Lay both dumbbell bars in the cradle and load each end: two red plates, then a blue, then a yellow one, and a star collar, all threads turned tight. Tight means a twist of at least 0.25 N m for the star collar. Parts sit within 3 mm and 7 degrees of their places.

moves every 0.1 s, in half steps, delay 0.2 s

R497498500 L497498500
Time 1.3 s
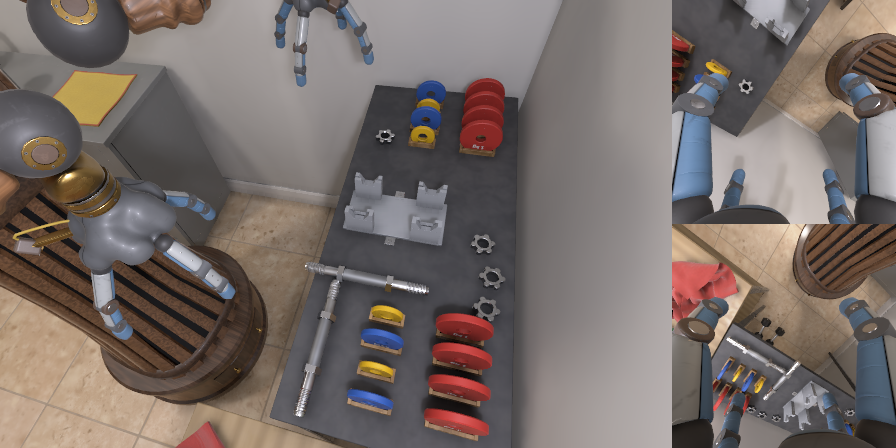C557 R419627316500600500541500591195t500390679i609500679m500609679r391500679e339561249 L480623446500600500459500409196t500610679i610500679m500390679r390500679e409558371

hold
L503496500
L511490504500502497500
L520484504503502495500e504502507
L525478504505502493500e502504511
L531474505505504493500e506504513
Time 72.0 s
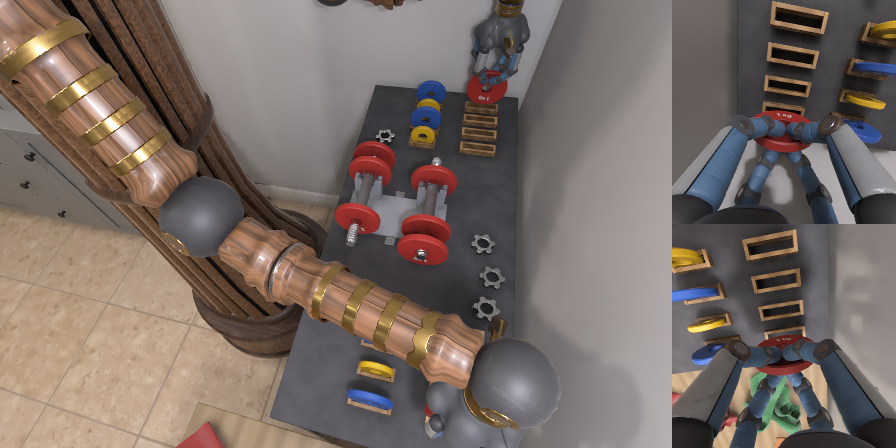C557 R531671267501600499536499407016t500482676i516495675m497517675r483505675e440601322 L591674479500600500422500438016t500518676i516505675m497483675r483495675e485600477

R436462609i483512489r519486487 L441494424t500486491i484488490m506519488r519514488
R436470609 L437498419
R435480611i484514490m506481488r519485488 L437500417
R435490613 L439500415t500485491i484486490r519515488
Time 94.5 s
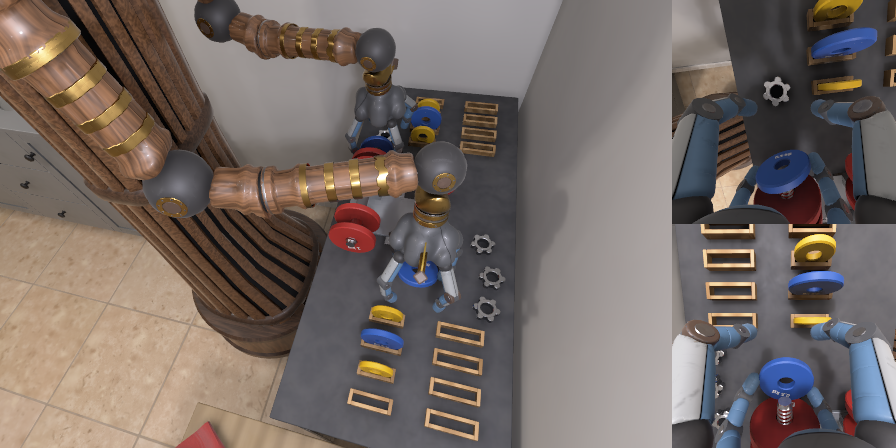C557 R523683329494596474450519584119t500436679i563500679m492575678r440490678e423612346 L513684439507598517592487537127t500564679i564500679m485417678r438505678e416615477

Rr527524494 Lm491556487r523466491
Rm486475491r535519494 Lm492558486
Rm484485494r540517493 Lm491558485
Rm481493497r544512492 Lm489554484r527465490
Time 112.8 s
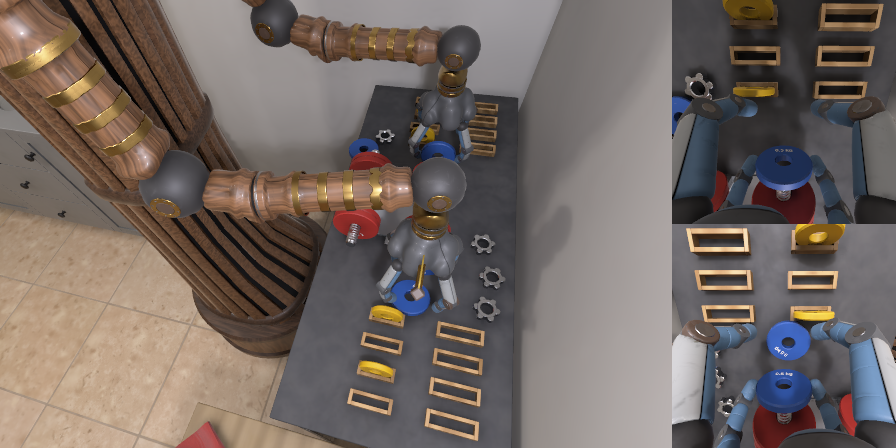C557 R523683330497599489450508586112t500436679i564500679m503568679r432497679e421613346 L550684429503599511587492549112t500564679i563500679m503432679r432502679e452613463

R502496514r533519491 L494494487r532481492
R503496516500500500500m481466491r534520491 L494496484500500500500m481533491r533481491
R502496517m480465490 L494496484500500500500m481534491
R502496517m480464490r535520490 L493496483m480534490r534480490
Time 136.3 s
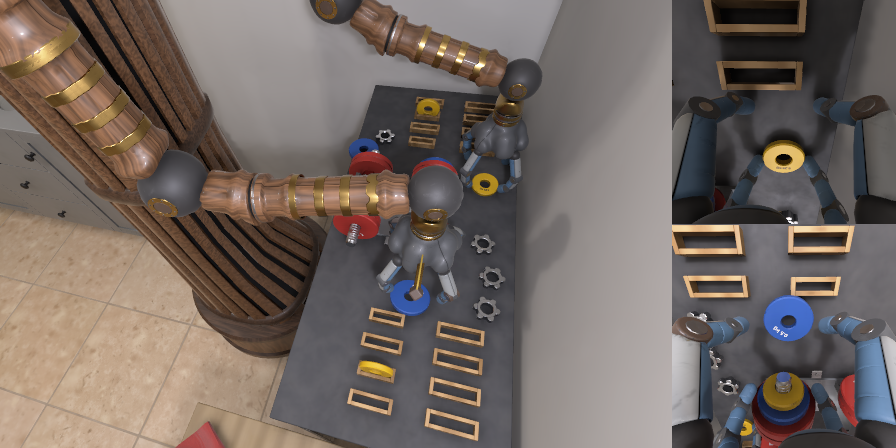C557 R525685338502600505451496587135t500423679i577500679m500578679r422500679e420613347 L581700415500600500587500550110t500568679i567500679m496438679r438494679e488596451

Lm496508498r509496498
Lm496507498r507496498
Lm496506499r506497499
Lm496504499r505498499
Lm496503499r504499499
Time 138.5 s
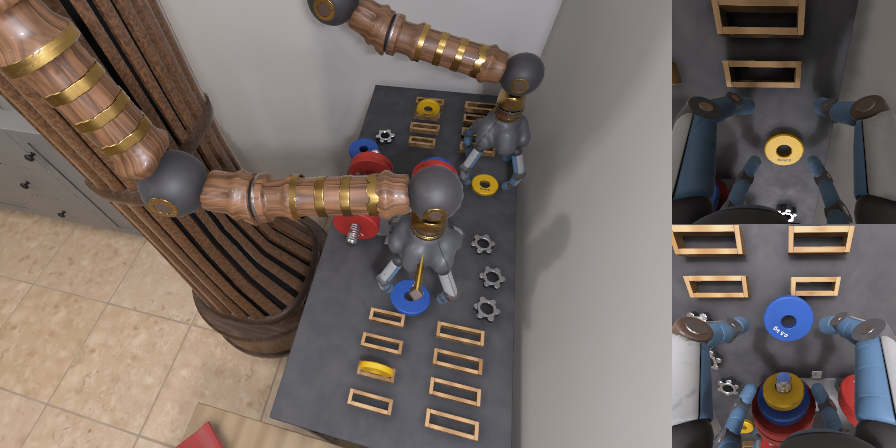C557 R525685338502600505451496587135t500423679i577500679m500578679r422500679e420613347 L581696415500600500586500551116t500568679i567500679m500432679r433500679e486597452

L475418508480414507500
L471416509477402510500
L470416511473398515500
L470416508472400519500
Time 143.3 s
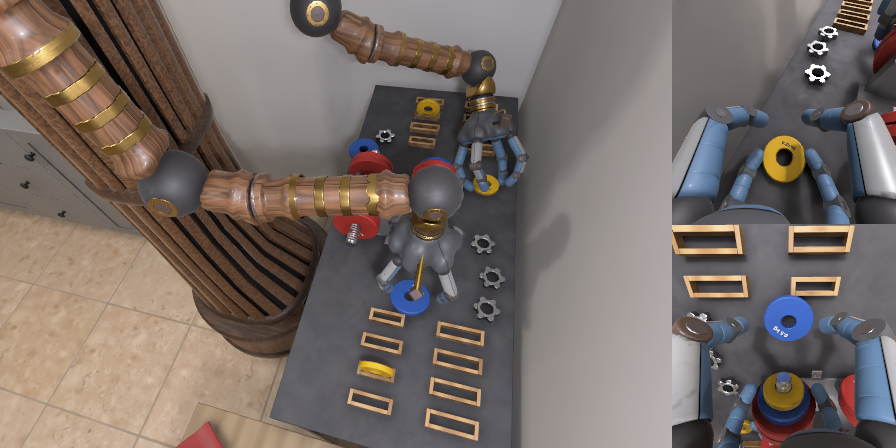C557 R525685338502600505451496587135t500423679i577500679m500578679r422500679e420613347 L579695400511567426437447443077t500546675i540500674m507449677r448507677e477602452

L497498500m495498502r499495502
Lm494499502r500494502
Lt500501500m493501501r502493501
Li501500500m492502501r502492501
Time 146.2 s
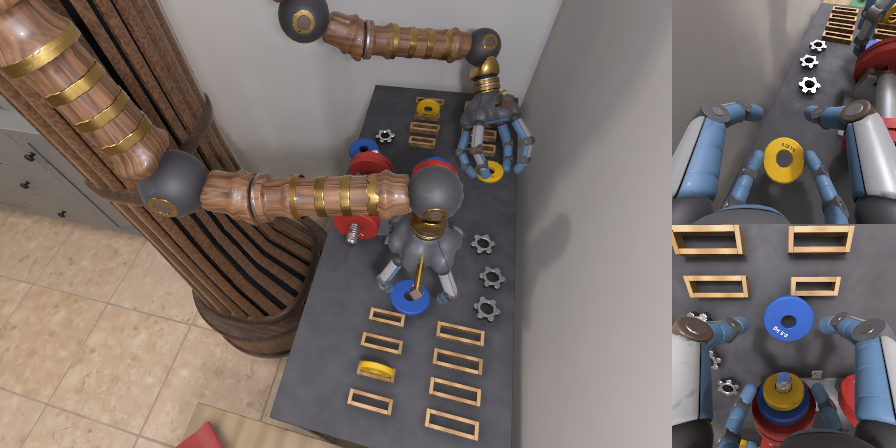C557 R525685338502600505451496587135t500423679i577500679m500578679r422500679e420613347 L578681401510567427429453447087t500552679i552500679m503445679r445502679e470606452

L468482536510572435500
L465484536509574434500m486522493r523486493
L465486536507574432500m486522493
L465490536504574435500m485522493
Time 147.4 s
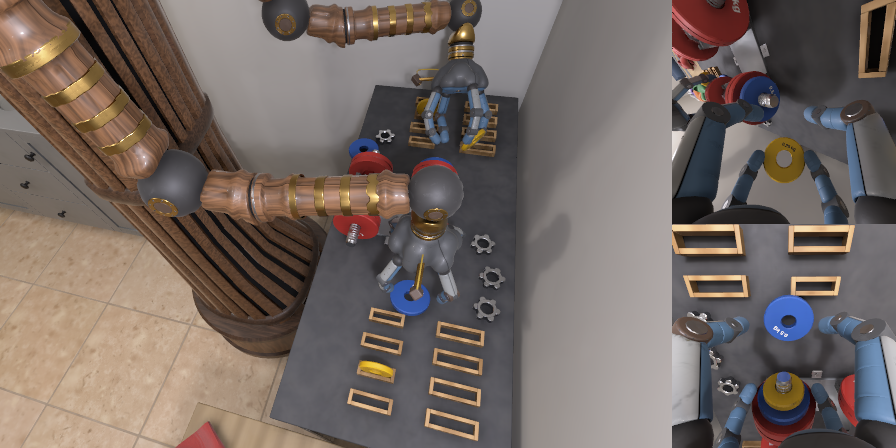C557 R525685338502600505451496587135t500423679i577500679m500578679r422500679e420613347 L557675424493572431478566572086t500552679i552500679m503446679r445503679e458612466

L485528516494568447500m481524491
L488540511492568448500m481525491r528481490
L491542502492564451500m480525491r529481490
L491542492494552460500m480525490r529480489
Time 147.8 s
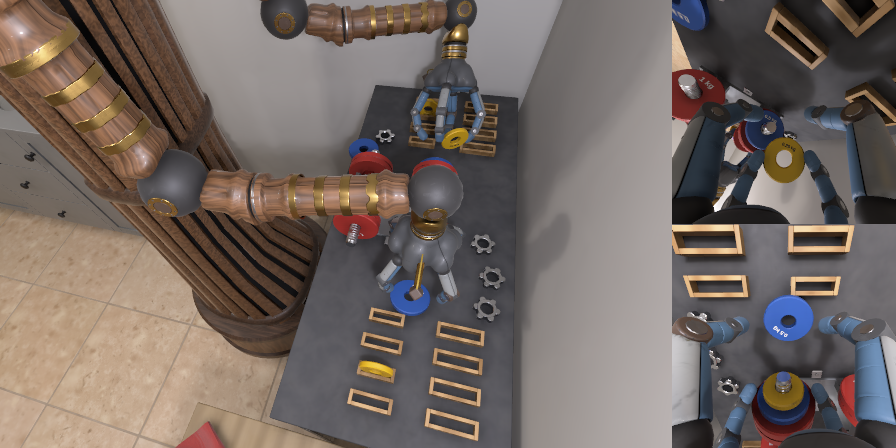C557 R525684338502600505451497587135t500423679i577500679m500578679r422500679e420613347 L552680429487573433543565563086t500552679i552500679m503446679r445502679e458612468

L491536487496538471500
L492522485497518484500m479526490r530480489
L492510488r530479488
L495502494502500499500m478527489
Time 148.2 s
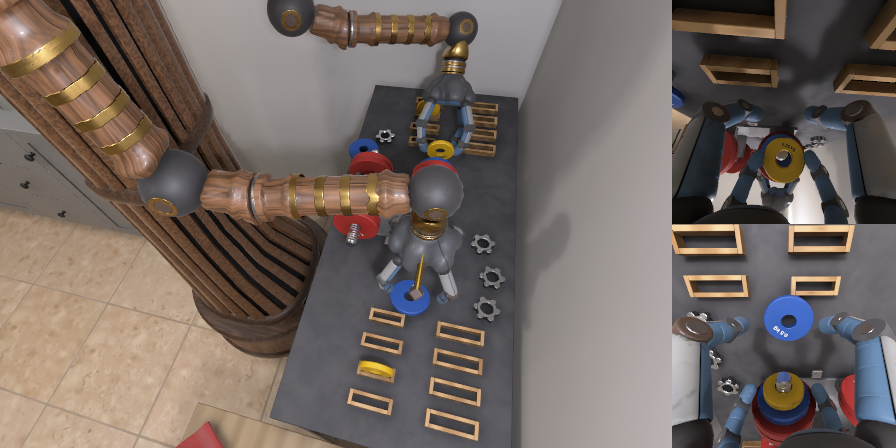C557 R525685338502600505451497587135t500423679i577500679m500578679r422500679e420613347 L550689428482574435580549534087t500552679i552500679m503446679r445502679e462611468

Lr531479488
Lr531478488
Lm477528489r531478487
hold
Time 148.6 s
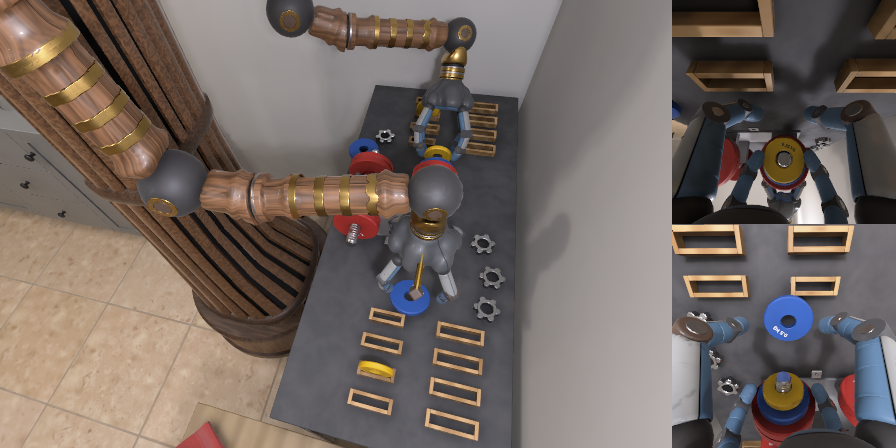C557 R525684338502600505451497587135t500423679i577500679m500578679r422500679e420613347 L550691427482575436582547532087t500552679i552500679m502446679r446502679e461611468

L499496498500498500500m476528488r532477487
L496496495502496499500m476529488
L495496494502494499500
L492496491502494499500m475530487r533476486
L494496487502496499500
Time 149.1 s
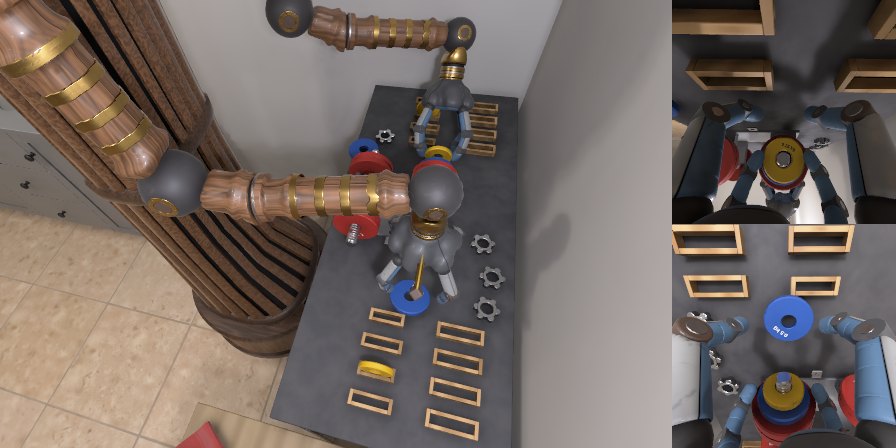C557 R525685338502600505451496587135t500423679i577500679m500578679r422500679e420613347 L550691426483575436582547534087t500552679i552500679m502446679r446502679e460611468

L492496485
L496496490500500500500m474531487r533475486
L498496494m474531486r534475485
hold
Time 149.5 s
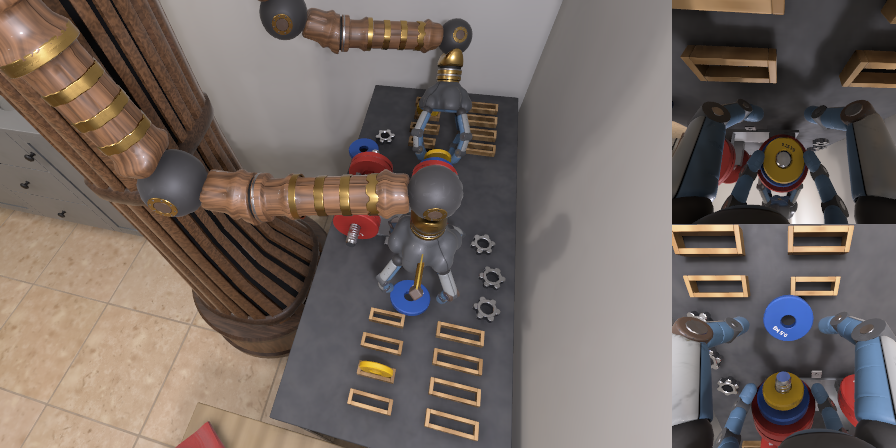C557 R525685338502600505451496587135t500423679i577500679m500578679r422500679e420613347 L548691424486576437581546537087t500552679i552500679m502446679r446502679e457612468

Lm473532486r534474485
Lr535474485
Lm472532485r535474484
L499496498m472533485
L496496493r535473484
L494496487m471533484
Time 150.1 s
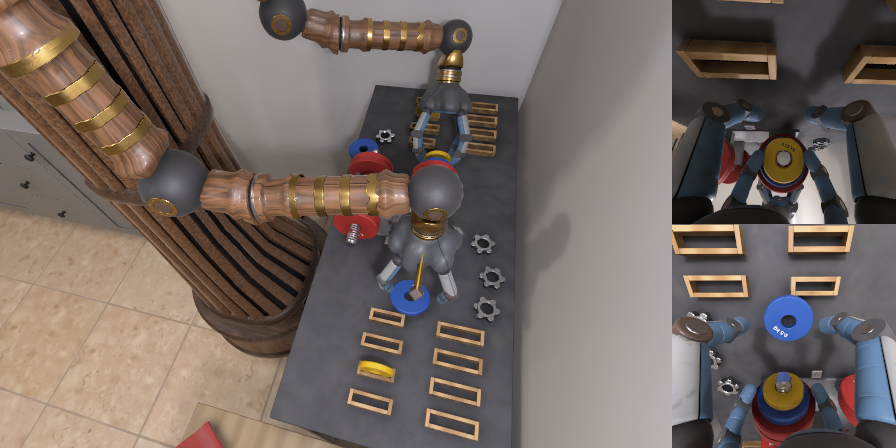C557 R525685338502600505451496587135t500423679i577500679m500578679r422500679e420613347 L548691423486576437581546537087t500552679i552500679m502445679r446502679e457612468

L494498484r536472483
L495496488m470534484
L496496493
Lm469534483r536471483
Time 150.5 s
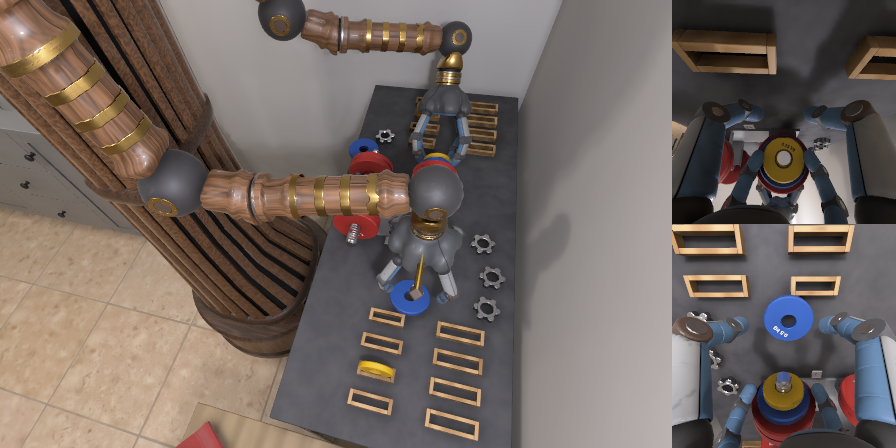C557 R525685338502600505451496587135t500423679i577500679m500578679r422500679e420613347 L548691421486577437581546537087t500552679i552500679m503446679r446502679e456612467

Lm469535483
hold
Lt500505500i505500500m469530484r532470484
Lt500511501i510500500m468524486r526469486
Lt500515500i515500500m468517488r518468488
Lt500517500i518500500m467510490r510468490
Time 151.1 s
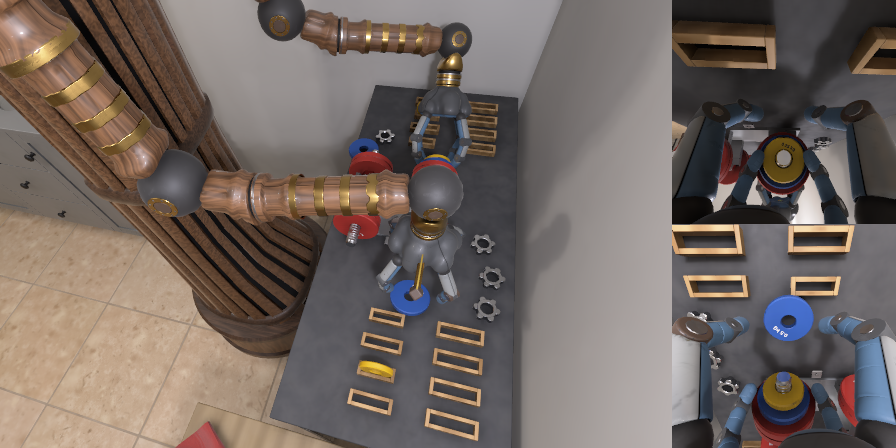C557 R525685338502600505451496587135t500423679i577500679m500578679r422500679e420613347 L548691420486576437581546537088t500553679i553500679m503446679r446502679e456612467

Lt500515500i517500500m468505492r504468492
Lt500510500m470502493r502470493
Lm472501495r501473494
Lt500503500m474501495r501474495
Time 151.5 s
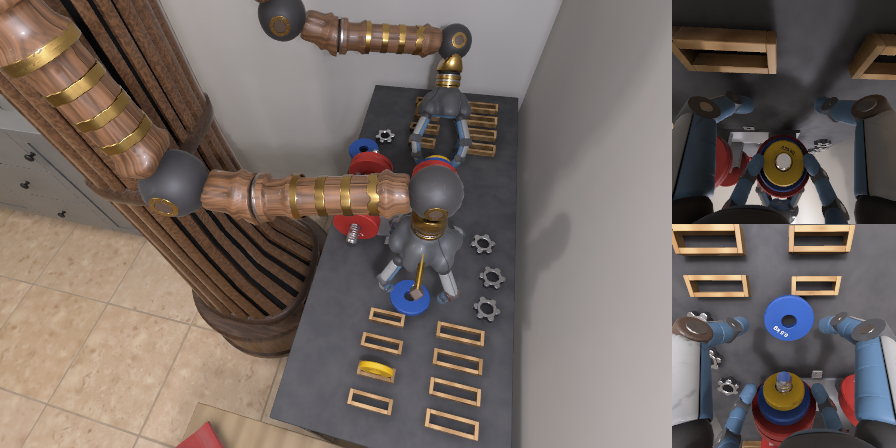C557 R526685338502600505451496587135t500423679i577500679m500578679r422500679e420613347 L548692420486577438581545538113t500572679i572500679m497439677r440497678e456612467

Lm478504496r502479495
Lm483504497r503485497
Lm488502498r503493499
Lm492501499r502497500
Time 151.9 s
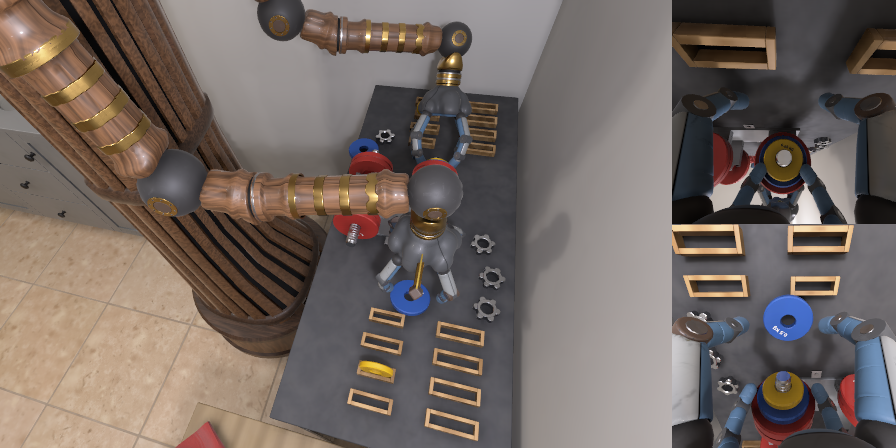C557 R525684338502600505451497587135t500423679i577500679m500578679r422500679e420613347 L548690420486577437581545537127t500577679i577500679m482430676r429478675e456612467

Lm495500500r502500501
Lm498499501r501503502
Lm500498502r500505502
Lm502496502r499507502
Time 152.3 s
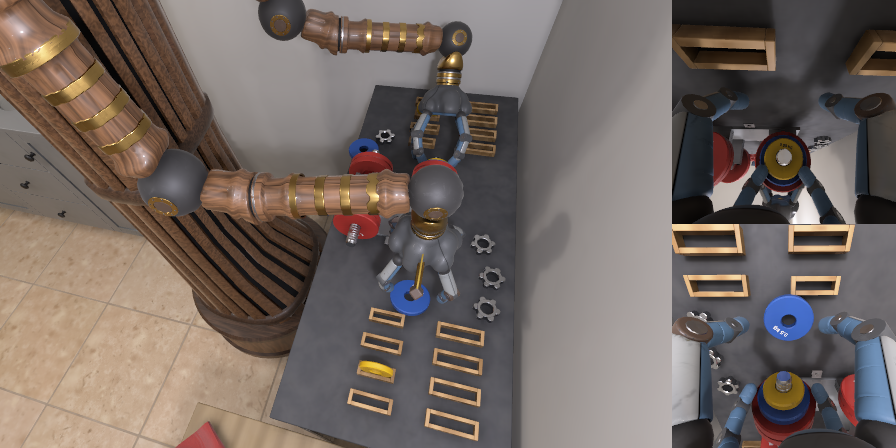C557 R525685338502600505451497587135t500423679i577500679m500578679r422500679e420613347 L548690420485576436581546536128t500577679i577500679m480429676r428477675e456612467

Lm504494502r498508502
Lm505493502r496511502
Lm506492502r496511501
Lm506491501r497511500
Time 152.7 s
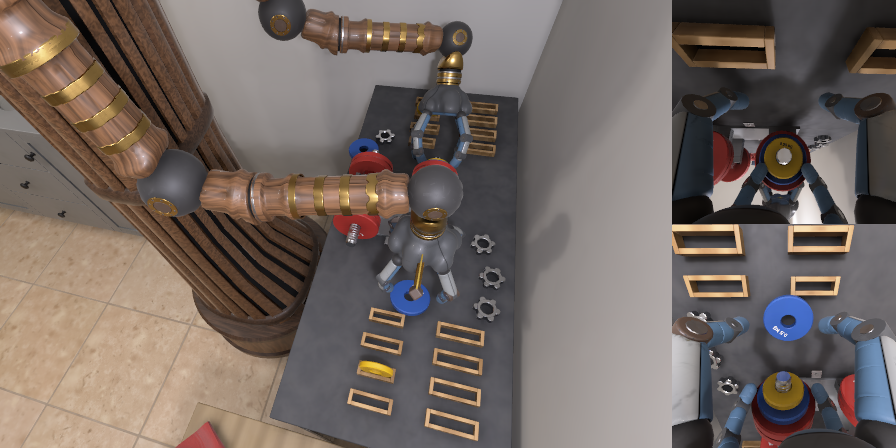C557 R525685338502600505451497587135t500423679i577500679m500578679r422500679e420613347 L548690420485576436581546536128t500577679i577500679m483430677r427484678e457612467

Lm506491501r498508500
Lm506491501r499505500
Lm505491500
Lm505491500
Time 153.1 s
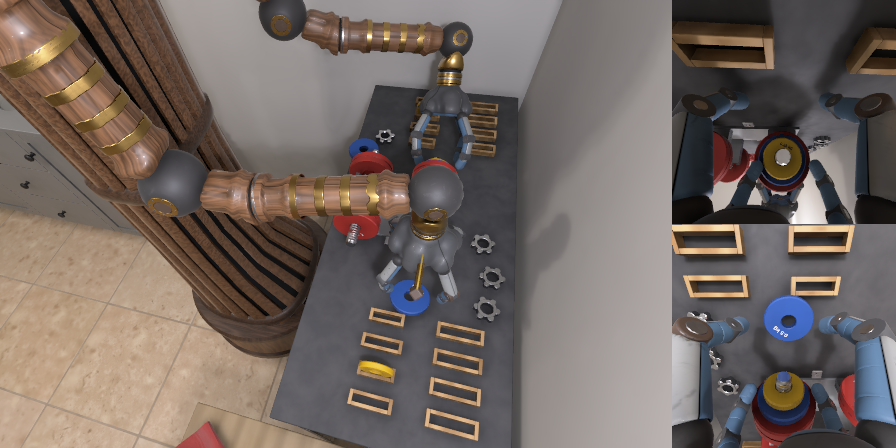C557 R525685338502600505451497587135t500423679i577500679m500578679r422500679e420613347 L548690420485576436581546536131t500577679i577500679m491426679r423498679e456612467

Lm506500499
Lm504504500
hold
Lm500503500
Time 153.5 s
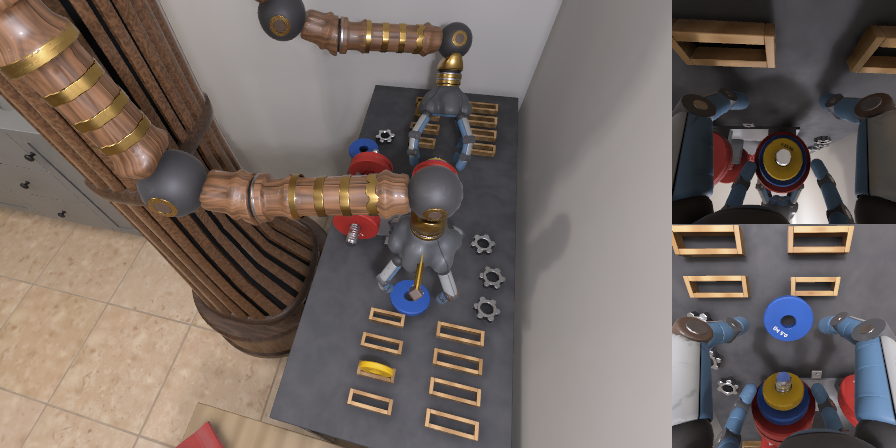C557 R525685338502600505451496587135t500423679i577500679m500578679r422500679e420613347 L548691420486576437581546537140t500577679i577500679m498418679r423500679e456612467

hold
hold
R496492495 L499494508
R496484490 L502488517
R494468484 L505476533
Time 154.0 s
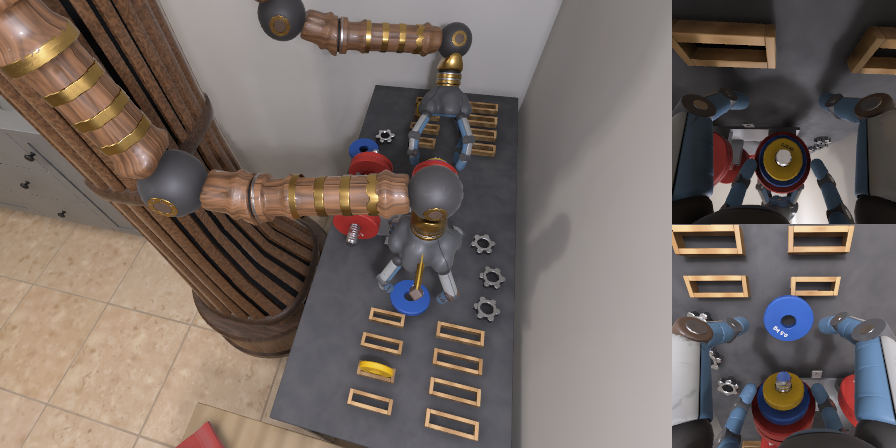C557 R525685338502600505451496587135t500423679i577500679m500578679r422500679e420613347 L548691420486576437581546537135t500577679i577500679m500422679r423500679e456612467

R494456481 L509466543
R494458484 L509466540
R495470491 L504476529
R496484495 L502486514
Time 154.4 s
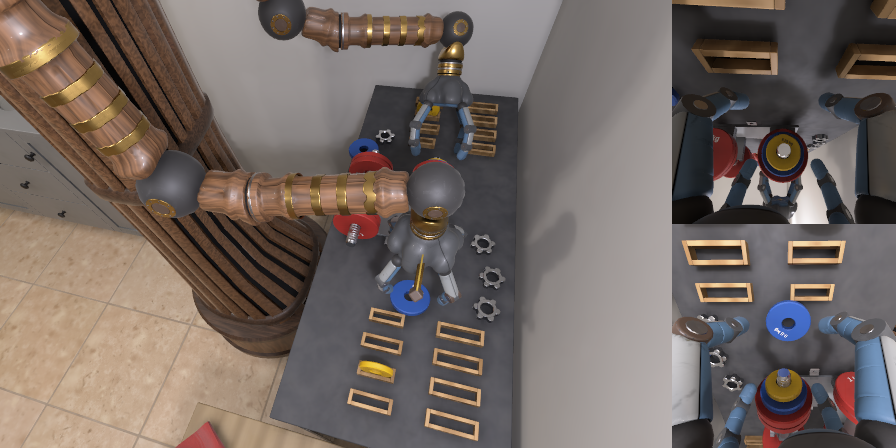C557 R524678335502600505451497587135t500423679i577500679m500578679r422500679e420613346 L549686426486576437581546537135t500577679i577500679m500422679r423500679e456612468

hold
hold
hold
hold
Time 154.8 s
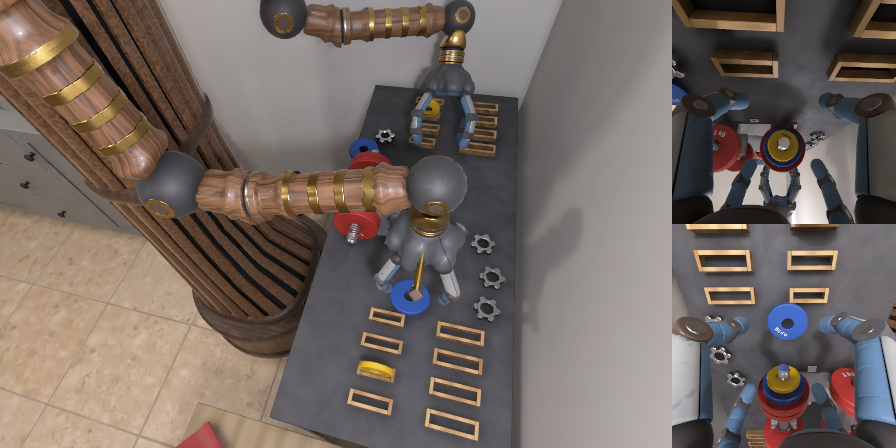C557 R524674334502600505451497587135t500423679i577500679m500578679r422500679e420613346 L550683430486576437581546537135t500577679i577500679m500422679r423500679e457612469

hold
R496494501502514499500 L491496502502488509500
R493488501502532499500 L484492503505474517500
R487480501502558499500 L473486505508456530500
R483472502502578499500 L464482510509440543500
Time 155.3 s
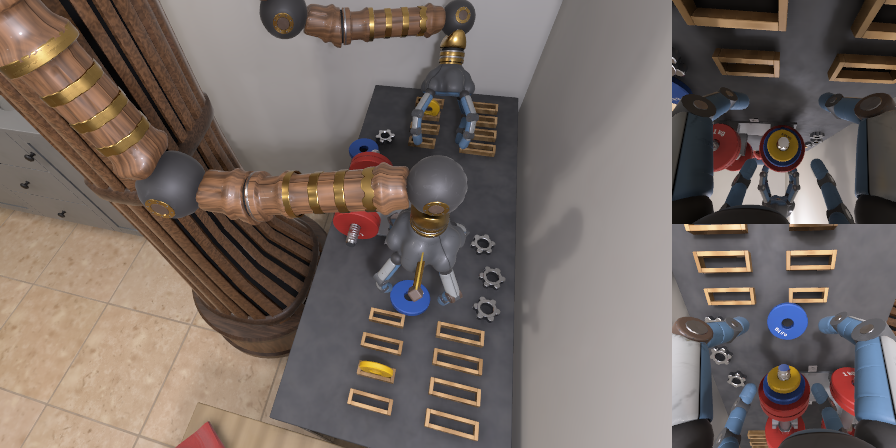C557 R524674334502600505454496589135t500423679i577500679m500578679r422500679e419613346 L550683430486576437578548540135t500577679i577500679m500422679r423500679e456612469

R481470503502586499500 L461482510510432547500
R483470502503588497500 L461482510511430549500
R483470502504588499500 L461482510509430550500
R483470502504588499500 L461482510508430549500
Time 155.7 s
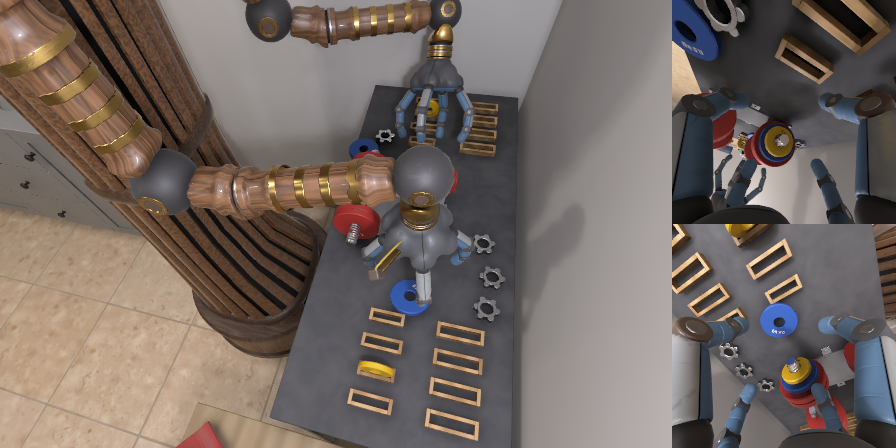C557 R521669334506600504506496600135t500423679i577500679m500578679r422500679e415614349 L543680432490577437539561569135t500577679i577500679m500422679r423500679e446614471

R484470503506588498500 L463482509507430550500
R481470503507590496500 L463482509504428550500
R483470502509592498500 L461482510504426550500
R481470503510592496500 L460482512504426550500
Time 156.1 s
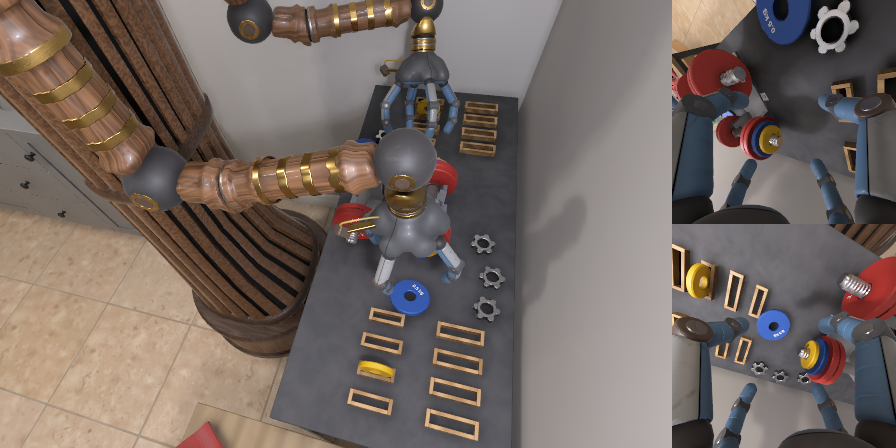C557 R518662335510599502567492574135t500423679i577500679m500578679r422500679e411615352 L535676435494579439475558578135t500577679i577500679m500422679r423500679e435616473

R481468503509590495500 L461480510504426550500
R481468503509590495500 L461480510503426548500e454496517
R483470502512590495500 L461482510503426548500
R483472499513592494500 L461482510500424548500
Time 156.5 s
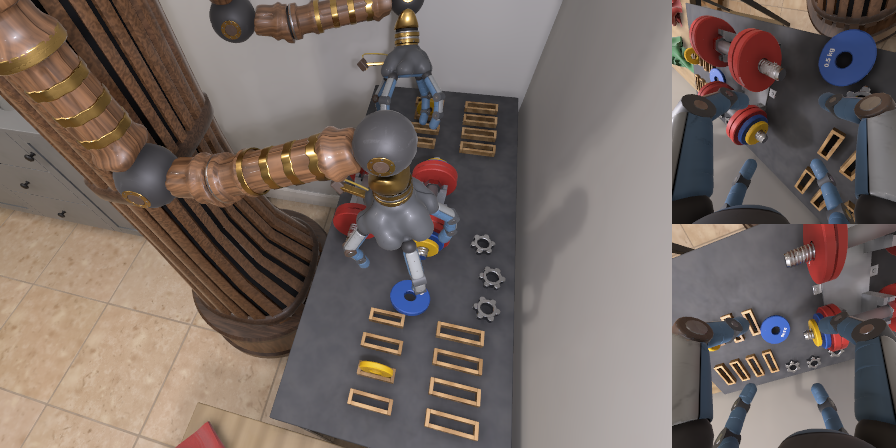C557 R515656335514599500598486513135t500423679i577500679m500578679r422500679e406616354 L527672437499580441420535548135t500577679i577500679m500422679r423500679e424616476

R482476495515594492500 L461482510498420549500
R486486491515594492500 L460482512498420549500
R494500487516594491500 L458480510497422548500
R507510486518594490500 L458480510497420548500
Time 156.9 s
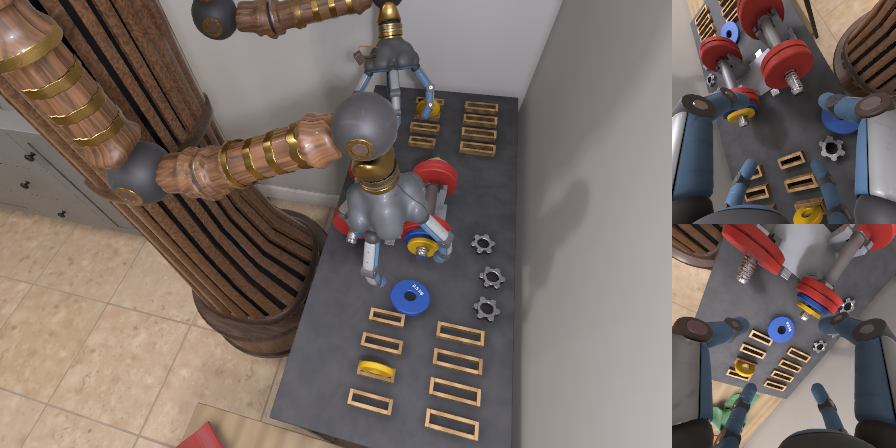C557 R511650335518598498582483445135t500423679i577500679m500578679r422500679e402616356 L519668439503582442400500493135t500577679i577500679m500422679r423500679e413615479

R515518487520594490500 L461482510494420548500
R519520488520594490500 L463482509491420548500
R522522489520594490500 L461482510491420548500
R523520490522592489500 L461482510493420546500
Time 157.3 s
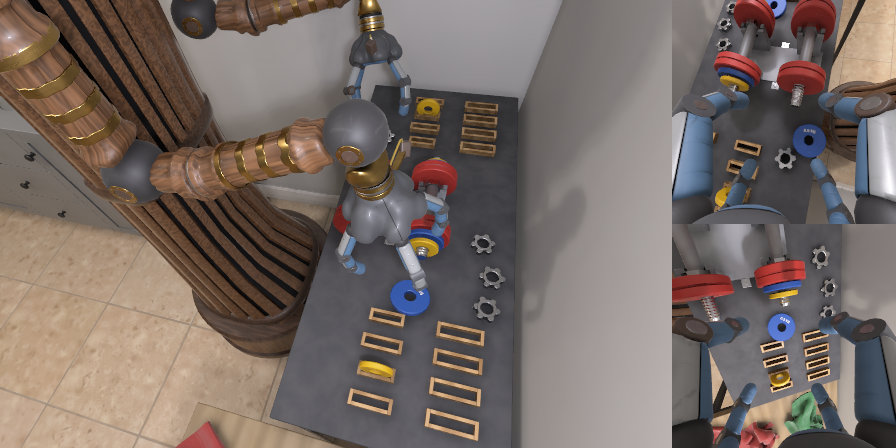C557 R513651332523597496524490403135t500423679i577500679m500578679r422500679e400616357 L511664442508583444428466439135t500577679i577500679m500422679r423500679e401613478

R520520490521586487500 L463484509493424543500e456488496
R517518493518578490500 L467484508492432539500e462488515
R512512495512558492500 L474488507494450529500e472490519
R507506496508538493500 L484492506497468518500e484492509
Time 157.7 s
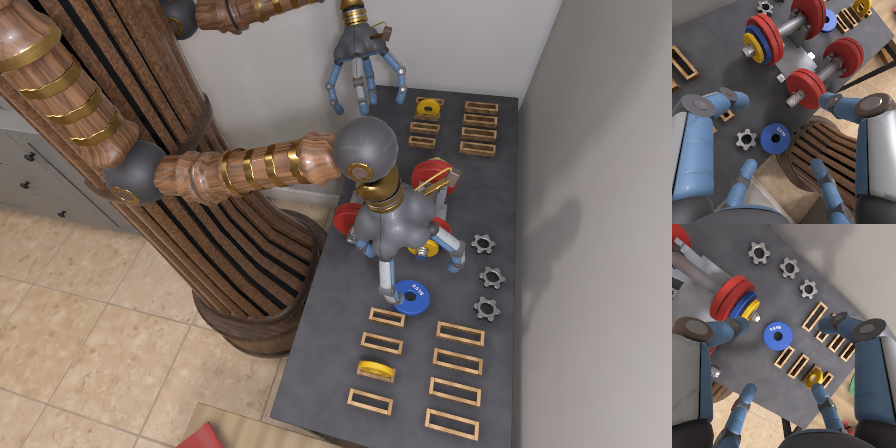C557 R518656329527596494456507410135t500423679i577500679m500578679r422500679e401616356 L503660444512583446490447416135t500577679i577500679m500422679r423500679e391610475

R503504497505518496500 L493496504499486508500
hold
L499500498500500500500
hold
